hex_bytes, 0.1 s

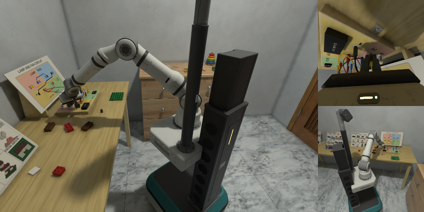R -568 511 886, -48 77 43, -68 -1 -74, 10. Base. Camera 567, 0 51 86, 100 0 0

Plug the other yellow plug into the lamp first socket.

80E7FD811800800800FFF800800800
